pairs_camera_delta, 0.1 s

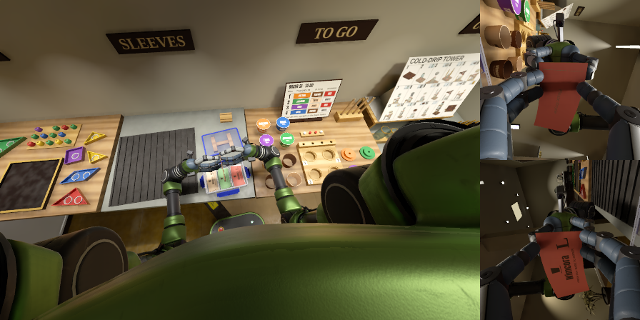R -71 -12 711, -98 20 -9, 1 45 89, 50, tips 0 -34 145, 12 33 146, -12 33 147. L -99 6 705, 97 -21 9, 0 -41 -91, 41, tips 0 30 145, 12 -29 146, -12 -29 146. Base. Camera 866, 0 -41 -91

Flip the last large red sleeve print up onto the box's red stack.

R: position x=+0 y=+0 z=+0 grip=-12 thumb thumb_x=+0 thumb_y=+8 thumb_z=+0 index index_x=+0 index_y=-6 index_z=+0 middle middle_x=+0 middle_y=-7 middle_z=+0 | L: position x=+0 y=+0 z=+0 grip=-15 thumb thumb_x=+0 thumb_y=-3 thumb_z=-1 index index_x=+0 index_y=+3 index_z=-1 middle middle_x=+0 middle_y=+3 middle_z=-1 | base forward=+0 left=+0 turn_left=+0.0
